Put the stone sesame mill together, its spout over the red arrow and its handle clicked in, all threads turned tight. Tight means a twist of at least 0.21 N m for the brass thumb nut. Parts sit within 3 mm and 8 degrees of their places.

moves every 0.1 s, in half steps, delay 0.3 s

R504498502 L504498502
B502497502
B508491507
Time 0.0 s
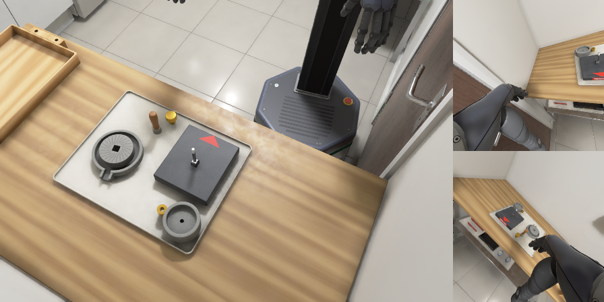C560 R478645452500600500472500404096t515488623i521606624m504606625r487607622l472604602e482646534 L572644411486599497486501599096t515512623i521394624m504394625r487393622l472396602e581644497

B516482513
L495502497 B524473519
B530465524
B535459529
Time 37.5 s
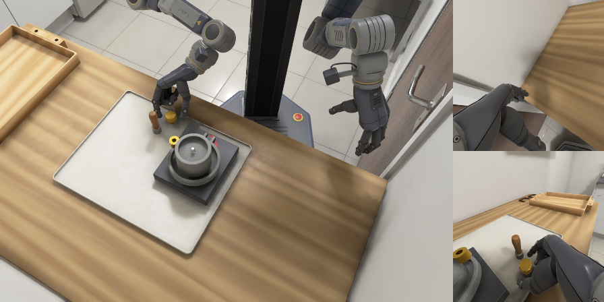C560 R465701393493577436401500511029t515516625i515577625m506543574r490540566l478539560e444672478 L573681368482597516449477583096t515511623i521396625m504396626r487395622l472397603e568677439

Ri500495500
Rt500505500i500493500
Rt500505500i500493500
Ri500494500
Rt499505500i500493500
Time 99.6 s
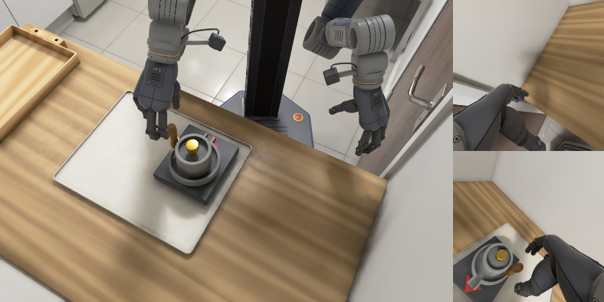C560 R471664363500600500470500405063t515504625i524580625m506585625r490540567l479539560e464674434 L573681368482597516449477583096t515511623i521396625m504396626r487395622l472397603e568677440

Rt500511500m501495500
Rt500504499i500496499m500497499r500500499l500500499
Rt500499500i500499500m500499500
Rt500502500i500499500m500499500
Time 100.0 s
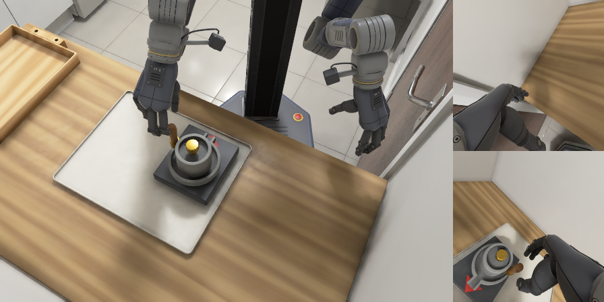C560 R471664363500600500470500405044t515515625i524573625m506575625r490540567l479539560e464674434 L573681368482597516449477583096t515511623i521396625m504396626r487395622l472397603e568677440

Rt501517497i499493499m500493498r500501498l500501499
Rt500505500i500501500m500499500r500500501l501500500
Ri500502500r500500501
Rm500503501
hold
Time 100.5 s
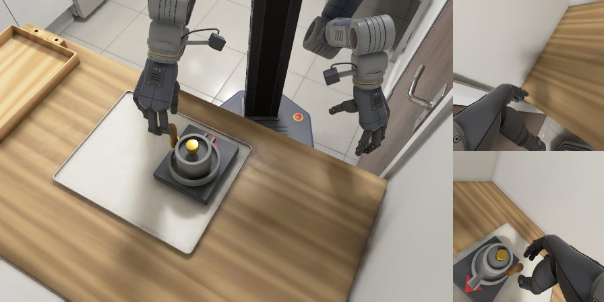C560 R471664363500600500470500405033t515522624i524569625m506571625r490540565l478539559e464674434 L573681368482597516449477583096t515511623i521396625m504396626r487395622l472397603e568677440

hold
R503506501t500499500
R503512501
R503514503
R503514503
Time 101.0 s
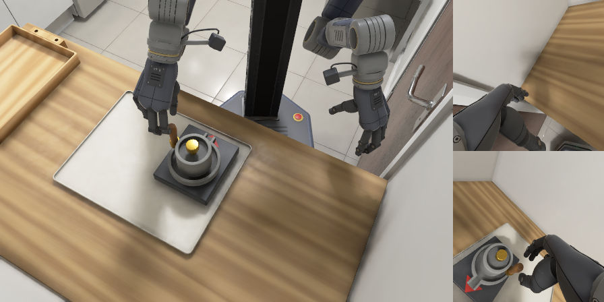C560 R471664363500600500470500405033t515523624i524571625m506571625r490540566l479539559e464674434 L573681368482597516449477583096t515511623i521396625m504396626r487395622l472397603e568677440

R503514503
R501512502
R503512501
R503514501
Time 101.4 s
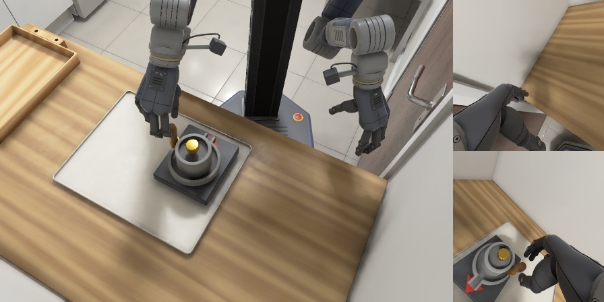C560 R471668363501600500470500405034t515522624i524571625m506571625r490540566l479539559e465676436 L573681368482597516449477583096t515511623i521396625m504396626r487395622l472397603e568677440

R503514503
R503510503
R501504502
R501500502
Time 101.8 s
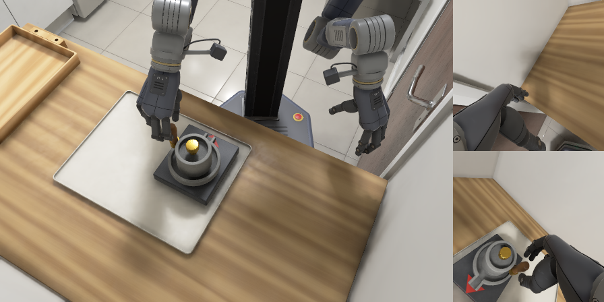C560 R471671363500600500470500405034t515522624i524571625m506571625r490540566l479539559e466677438 L573681368482597516449477583096t515511623i521396625m504396626r487395622l472397603e568677440

hold
hold
Rt500505500i500496500m500496500
hold
Rt500505500i500496500m500496500
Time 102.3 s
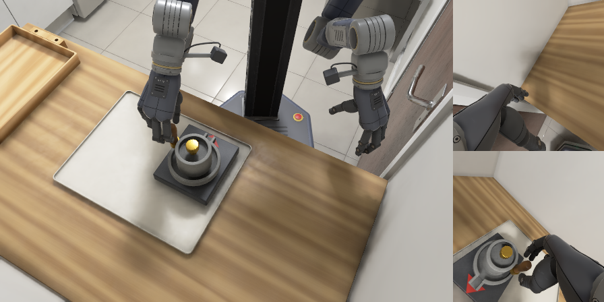C560 R471672363500600500470500405034t515522624i524571625m506571625r490540566l479539559e467678439 L573681368482597516449477583096t515511623i521396625m504396626r487395622l472397603e568677440

Rt500504500i500496500m500496500
Rt500504500i500496500m500496500
Rt500504500i500496500m500496500
Rt500504500i500496500m500495500
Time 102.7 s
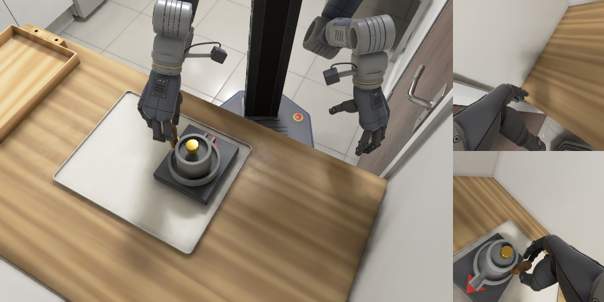C560 R471672363500600500470500405025t515527624i524567625m506567625r490540566l479539559e467678439 L573681368482597516449477583096t515511623i521396625m504396626r487395622l472397603e568677440

Rt500499500i500496500m500495500
Ri500496500m500495500
Rt500507498i500498499m500498499
Rt501517495i499495498m500495497r500500497l500501498
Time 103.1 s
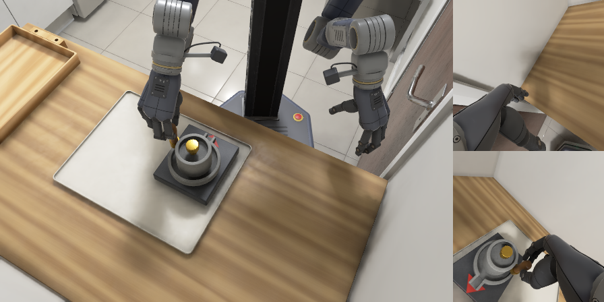C560 R471672363500600500470500405017t515530625i524562625m506562625r490540566l479539559e467678439 L573681368482597516449477583096t515511623i521396625m504396626r487395622l472397603e568677440

Rt502523493i498493497m499493496l500500497
Rt502519494r500500497
Rt502518494r500500497l501500497
Rt502518494i499492498m500492497r500500497
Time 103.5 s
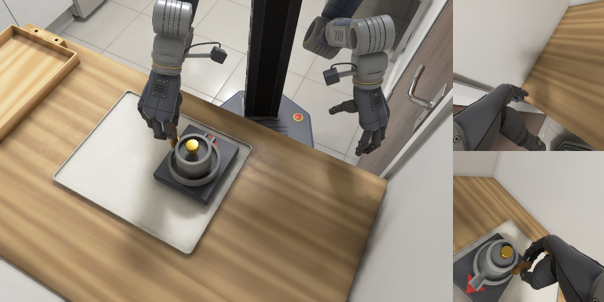C560 R471672363501600500470500405014t515532624i524561625m507561625r490540565l479539558e467678439 L573681368482597516449477583096t515511623i521396625m504396626r487395622l472397603e568677440

Rt502519493i499491497r500500497l501501498
Rt502521493m500491496r500500497l500500498
Rt502522492i498490497l500500498
R501496502t502523491i498490496m500490495r500501497l500501498
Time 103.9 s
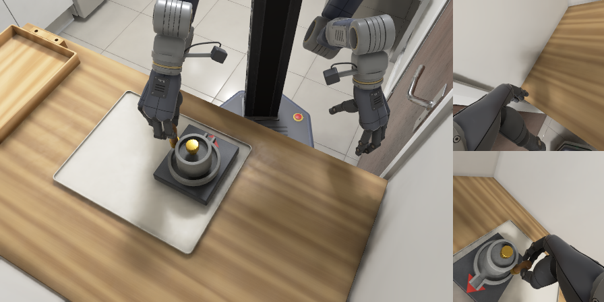C560 R471672363500600500470500405013t515532624i523561625m506561625r490540561l479539555e467678439 L573681368482597516449477583096t515511623i521396625m504396626r487395622l472397603e568677440

R501494502
Rl500501499
Rr499501499l500501499
hold
hold
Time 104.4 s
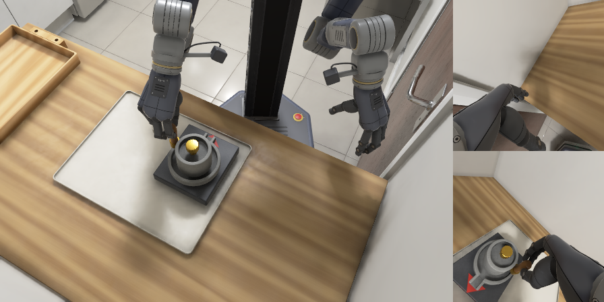C560 R471672363501600501470501405013t515533624i523561625m506560625r490541557l479540552e467678439 L573681368482597516449477583096t515511623i521396625m504396626r487395622l472397603e568677440

Rt501515495i499493498m499493497
Rt500504499i500498499m500498499
Rt500499500i500501500m500501500
Rt500498500i500503500m501503500
Rt500497500i500504500m500504500
Rt500495500i500506500m500506500r500499501l500499501
Rt500489500i500510501m500511501r500500503l501498503
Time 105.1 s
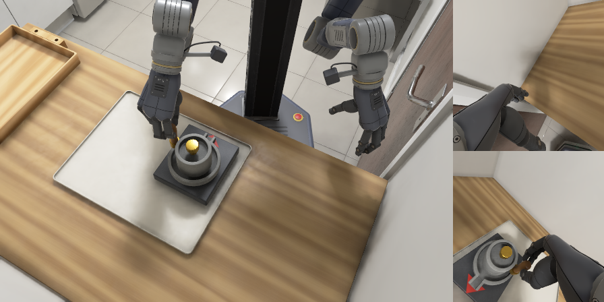C560 R471672363500600500470500405016t515530624i524562625m506561625r490541557l478541551e467678439 L573681368482597516449477583096t515511623i521396625m504396626r487395622l472397603e568677440

Rt500491500r500499504l501498506
Ri500506500m500506500r500500507
Rl500500503
Rr500500504l500500502
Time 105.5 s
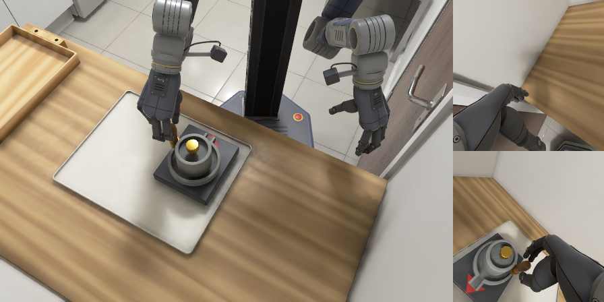C560 R471672363500600500470500405033t515523624i524570625m507570625r490541559l479540553e467678439 L573681368482597516449477583096t515511623i521396625m504396626r487395622l472397603e568677440

Rl500500502
R501494502
R501480502r500500501
R502460504497504499500
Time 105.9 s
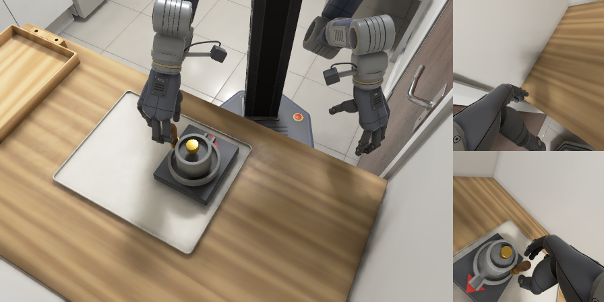C560 R471672363500600500470500405040t515519624i524574625m507574625r490540565l478539558e467678439 L573681368482597516449477583096t515511623i521396625m504396626r487395622l472397603e568677440

R501440513497510493500
R500432524494518485500
R498444545490526478500e492490491
R496456561485532471500e455492522
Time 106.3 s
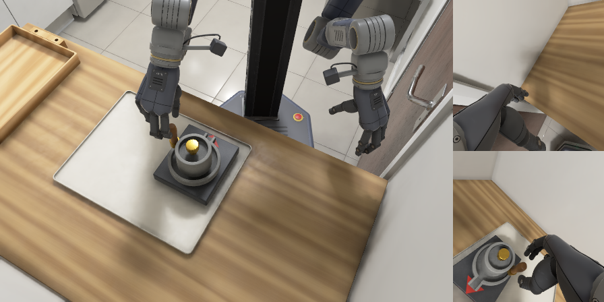C560 R471666363502600499468500405040t515519624i524574625m507574625r490540566l478539559e466676436 L573681368482597516449477583096t515511623i521396625m504396626r487395622l472397603e568677440

R493464575483536470500e414484553
R494476590479540468500e422496580
R495488598477542467500e463518595
R499496592476540469500e513540586
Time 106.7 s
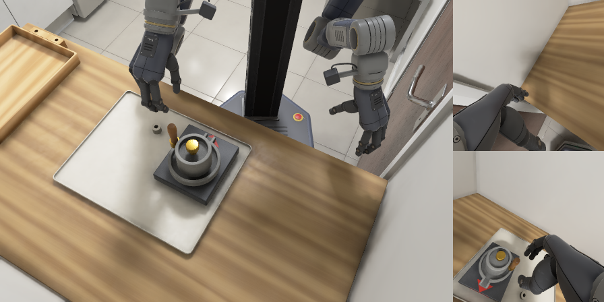C560 R471654373518598488449499414040t515519624i524574625m507574625r490540566l478539559e461673435 L573681368482597516449477583096t515511623i521396625m504396626r487395622l472397603e568677440

R502498575476534475500e546548571
R504500549484524483500e549538548
R503500521492512492500e527518523
hold
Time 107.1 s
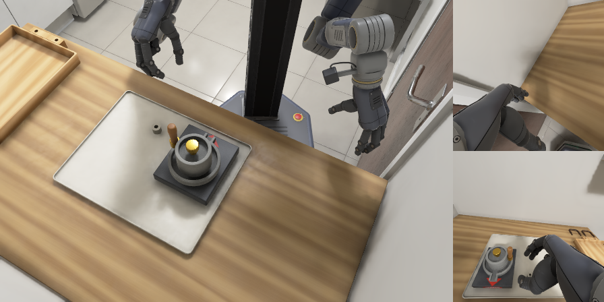C560 R470652392532587463425499434040t515519624i524574625m507574625r490540566l478539559e453676453 L572681368482597516449477583096t515511623i521396625m504396626r487395622l472397603e568677440

R501500502
hold
hold
hold
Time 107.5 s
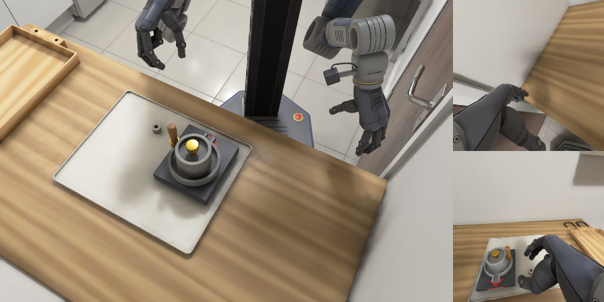C560 R470652395533583455420500440040t515519624i524574625m507574625r490540566l478539559e460681460 L573681368482597516449477583096t515511623i521396625m504396626r487395622l472397603e568677440

hold
hold
hold
hold
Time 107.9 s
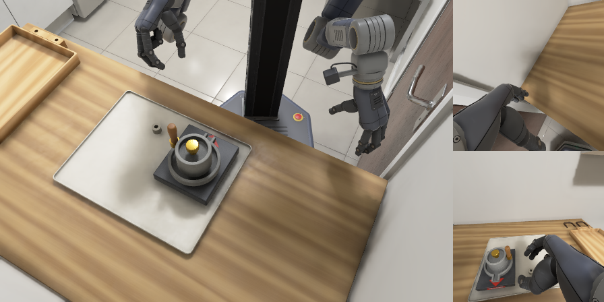C560 R470652396533583456420500440040t515519624i524574625m507574625r490540566l478539559e459681460 L573681368482597516449477583096t515511623i521396625m504396626r487395622l472397603e568677440

hold
hold
hold
hold
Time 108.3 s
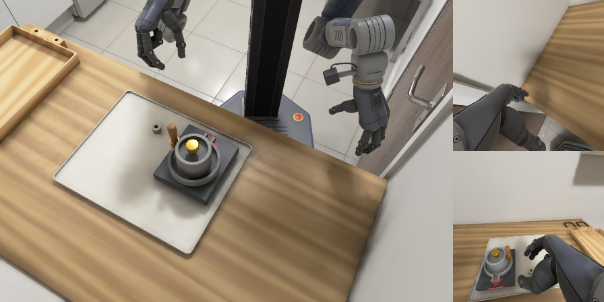C560 R470652396533583456420500440040t515519624i524574625m507574625r490540566l478539559e459681460 L573681368482597516449477583096t515511623i521396625m504396626r487395622l472397603e568677440

done
